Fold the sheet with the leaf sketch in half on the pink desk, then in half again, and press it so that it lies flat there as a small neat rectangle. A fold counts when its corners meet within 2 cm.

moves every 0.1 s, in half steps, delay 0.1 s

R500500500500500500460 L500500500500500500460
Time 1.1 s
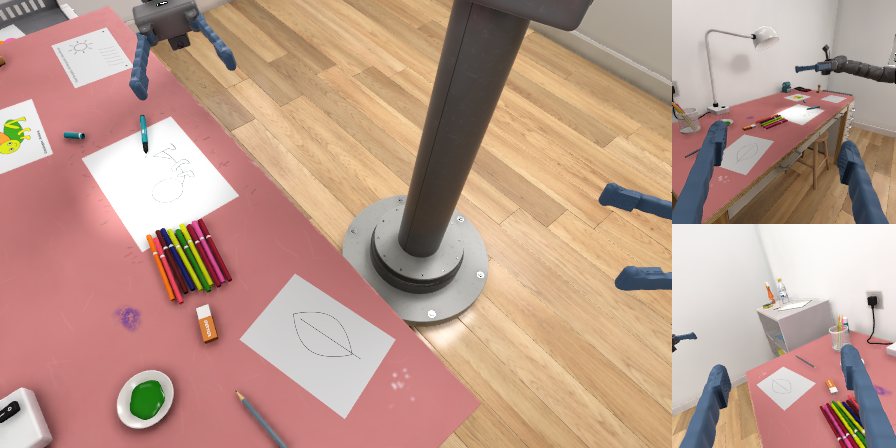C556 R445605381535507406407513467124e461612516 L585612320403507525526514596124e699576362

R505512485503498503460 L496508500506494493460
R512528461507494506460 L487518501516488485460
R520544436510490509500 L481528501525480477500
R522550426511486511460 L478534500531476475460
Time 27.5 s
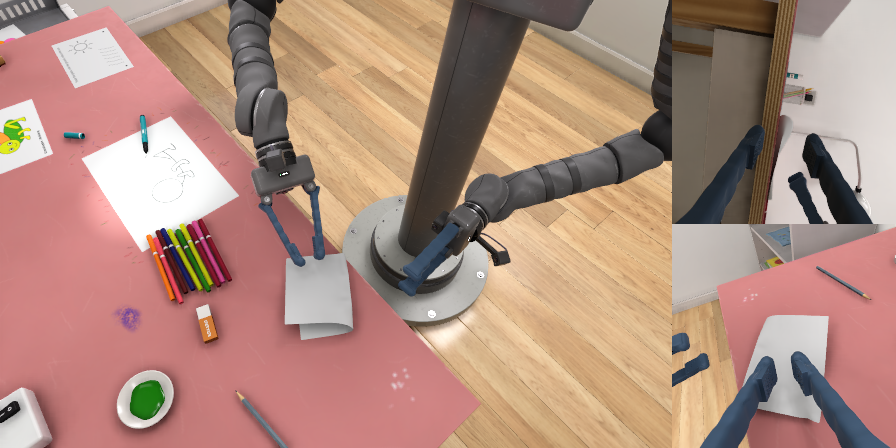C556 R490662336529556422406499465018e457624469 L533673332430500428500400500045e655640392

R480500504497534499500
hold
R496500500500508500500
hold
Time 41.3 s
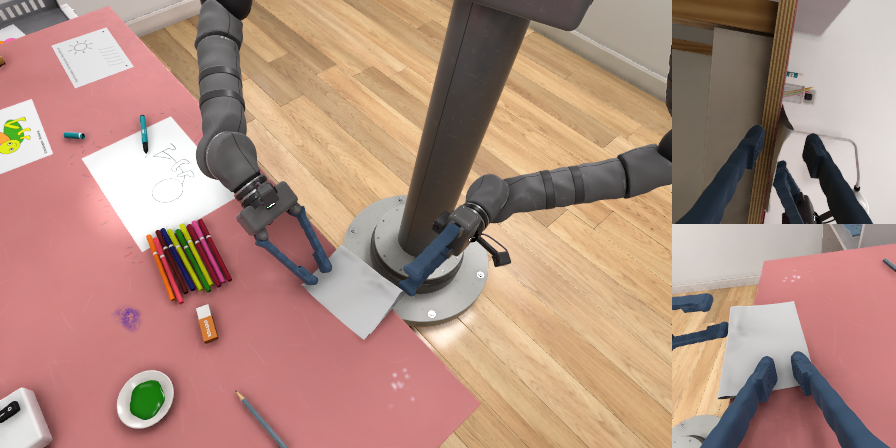C556 R495672335560554441430500428018e449611452 L533673333430500429500400500045e654637378

hold
L487500488502498499500
L473502476
L462500466500496500500
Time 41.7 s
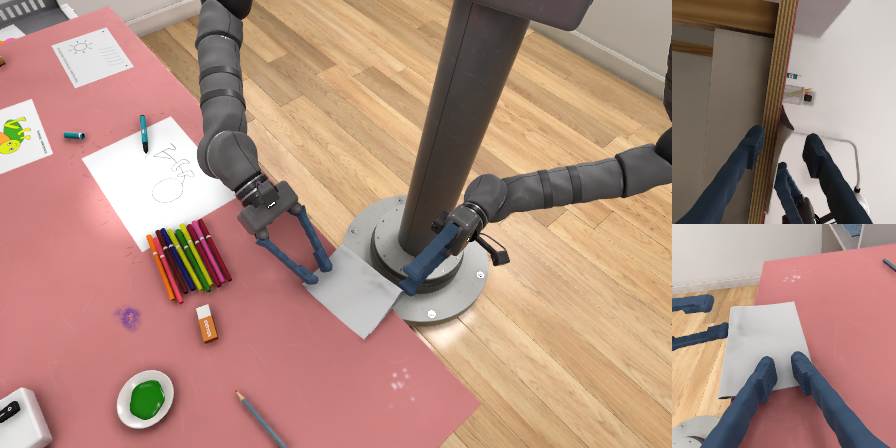C556 R495672335560554441430500428018e449612452 L533673332431500428500400500045e653637378

L462502466500494500500
L473502476
hold
hold
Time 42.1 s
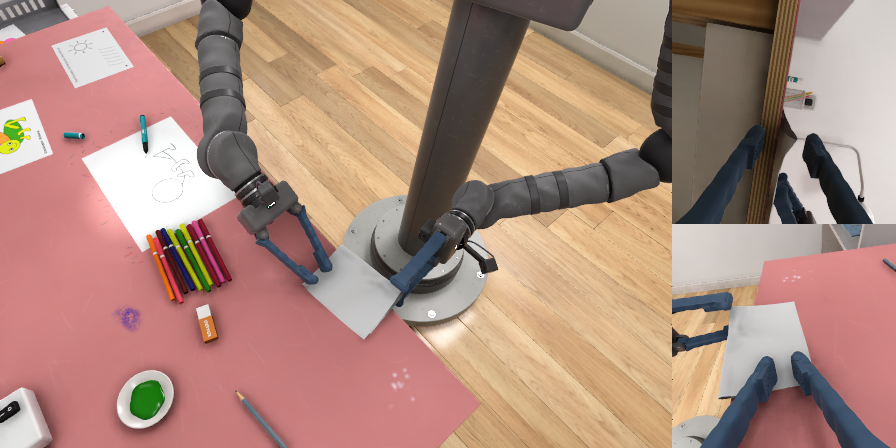C556 R495672335560554441430500428018e449612452 L527674327433500426500400500045e647639377

L500500500500500500460
L500500500500500500460
L500500500500500500460
hold
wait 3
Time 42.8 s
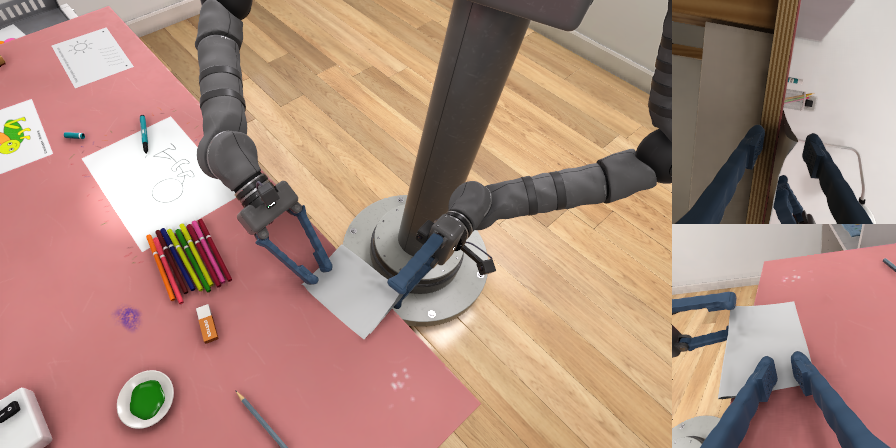C556 R495672335560554441430500428018e449612452 L526674326433500426500400500045e646639377

L500500500500500500460
L500500500500500500478
hold
hold
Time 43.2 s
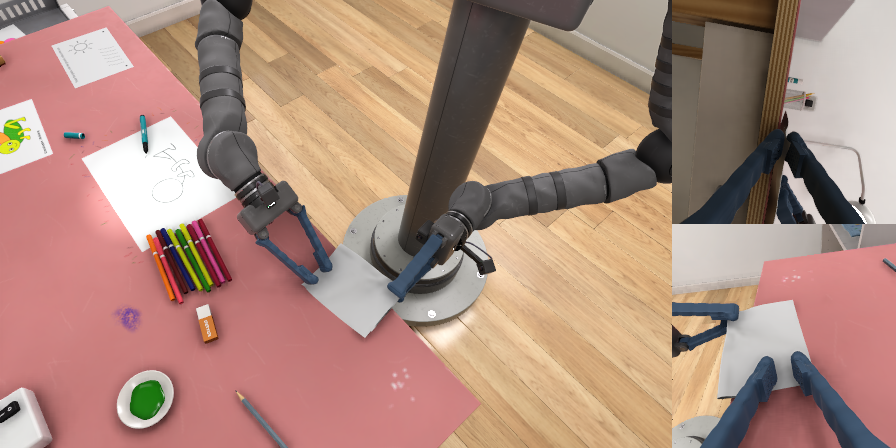C556 R495672335560554441430500428018e449612452 L526674326433500426500400500001e646639377

hold
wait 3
L502492499488500487500e504494488
L502486499480500476500
L501480497471500466500
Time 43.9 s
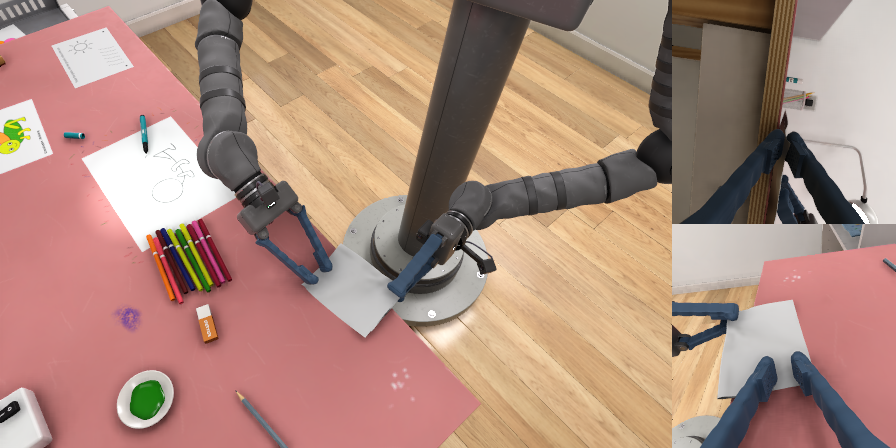C556 R495672335560554441430500428018e449612452 L527673327433500426497400503001e646639377

L500478500469500465500
L498476501467500466500
L496476501467500466500
L496478501468500463500
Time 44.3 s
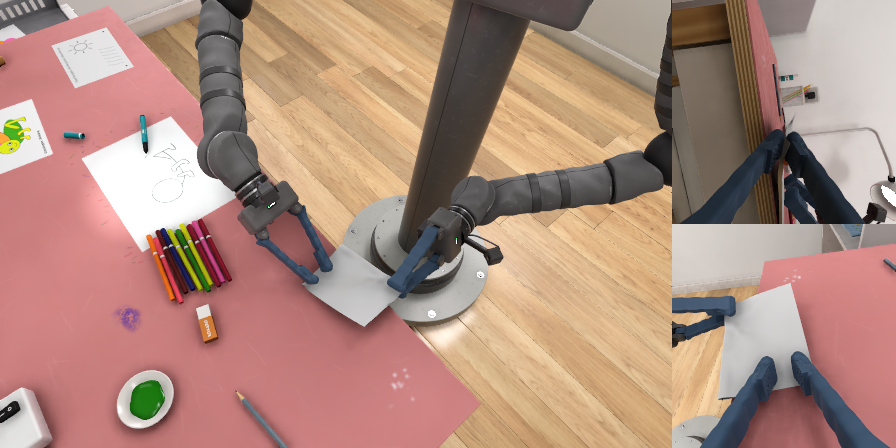C556 R495672335560554441430500428018e449612452 L526669327433500426477405521001e647638374

L495478504468500463500
R499508503 L493478505468500463500
R499508503503502501500 L491478506467500466500
L490478506467502466500e496492480
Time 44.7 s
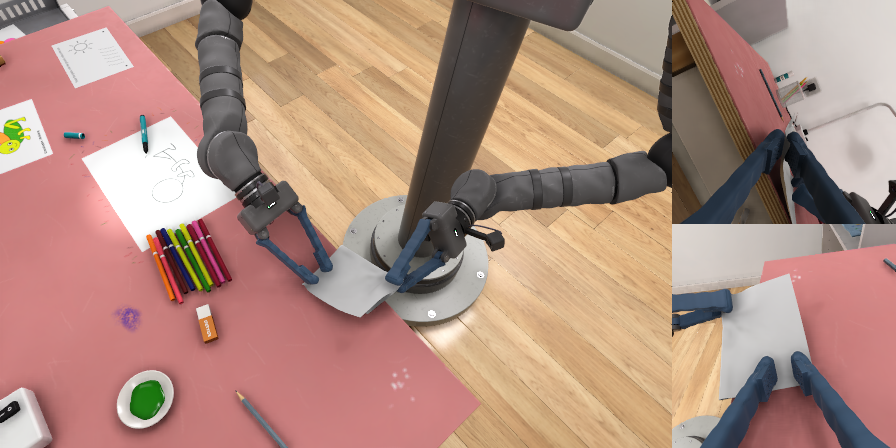C556 R495672335560554441430500428018e449612452 L525665327433500426458418538001e648637373

R497506503 L488478507467502466500e495492478
R497506503500502500500 L486480508466502464500e493490477
R497506503500504500500 L485482510466502464500
R497508503 L484482509467504466500
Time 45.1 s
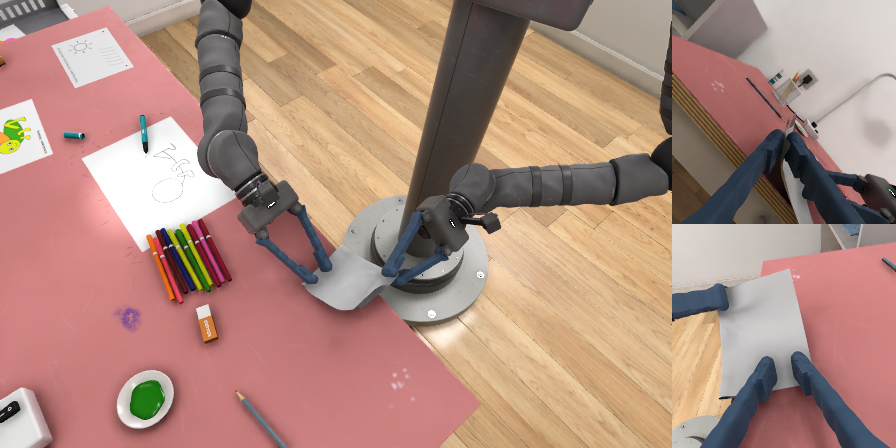C556 R495672335560554441430500429018e449611452 L523662328432500427443437553001e647635369

R497508503501504502500 L483482511467504466500
R494508502501504502500 L482484509467504466500
R495508504501504502500 L481486512467504466500
R495506504502504499500 L481488512467504466500
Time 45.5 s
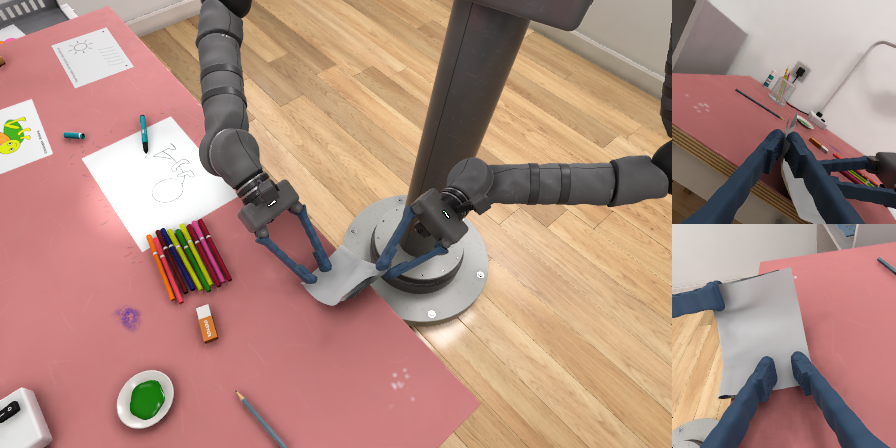C556 R494672335558554439428500431018e448612453 L521659330430500428434462564001e645634366

R495506504502506499500 L479488513467504466500
L479490513467504466500
R495508504501506502500 L479490513465504467500
L479492513465506467500
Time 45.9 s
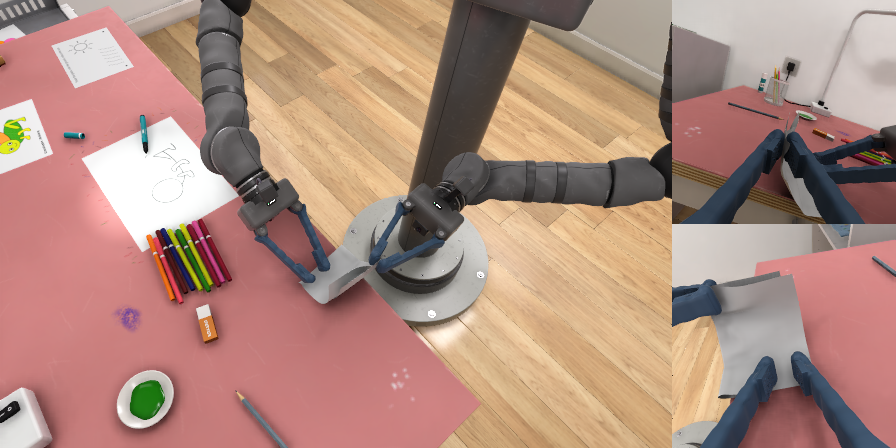C556 R494672335557554438426500433018e448612455 L517657333428500430430493571001e642633363

R495506504501506502500 L480494515465506467500e480490478
R494506502 L479496513464504469500e478492479
R494506502500506500500 L480498515462504470500
R494506502502506499500 L478498515460504471500
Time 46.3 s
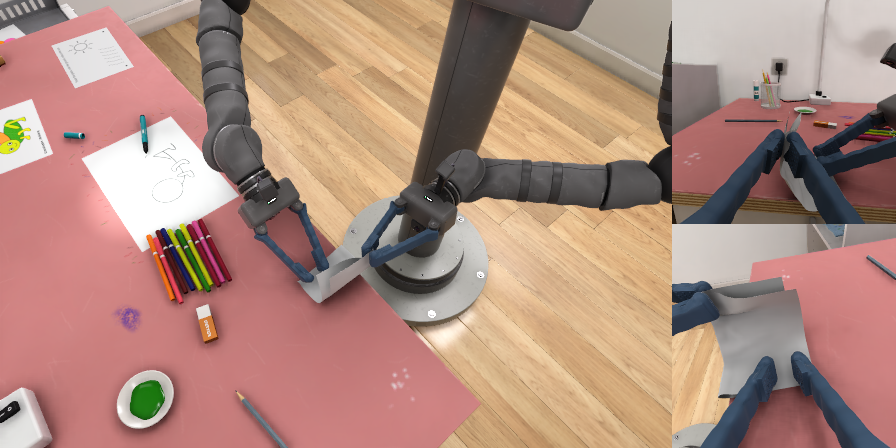C556 R493672335555554436424500435018e448611456 L514656335427499432433517572001e640632361

R495506504 L478498515461504473500
R495506504501506502500 L480500515461504473500
R495506504 L483504516461504473500
R497506503501506502500 L483506516461502473500
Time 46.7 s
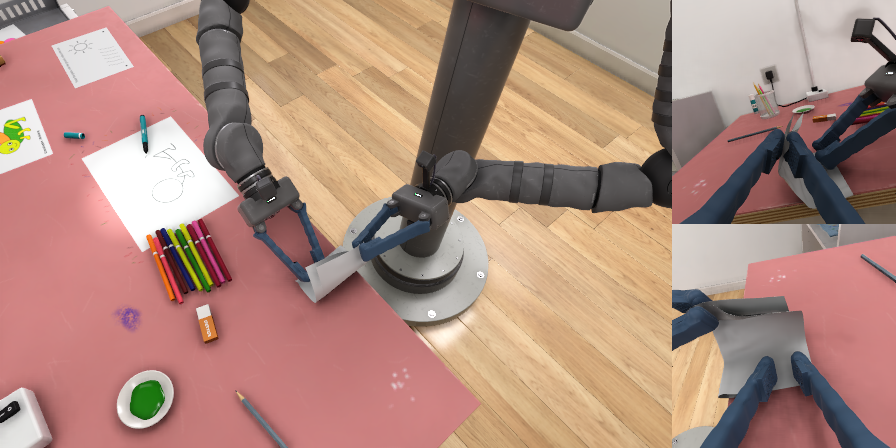C556 R492672335553554435422500437018e447611457 L510656337425496434440544566001e636632359

R497506503 L483506516459502473500
R497506503502504499500 L484508513459500473500
R495506504502504499500 L486510512459502473500
R495506504500504500500 L486512512460500475500
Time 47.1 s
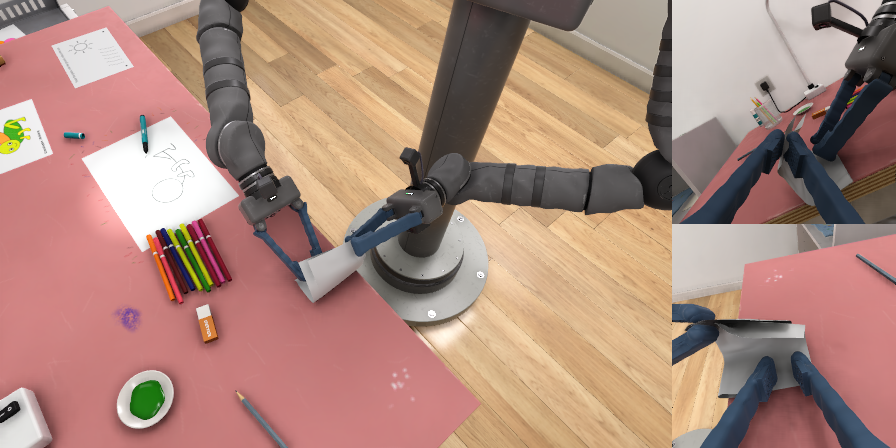C556 R492672336551554433421500439018e447611458 L507657340423492437451570551001e631632358

R495506504501504502500 L486512512460500475500
R497506503501504502500 L487514512460498475500e474498493
R497506503 L489514511459498473500
R497506503502504499500 L489516511460498475500
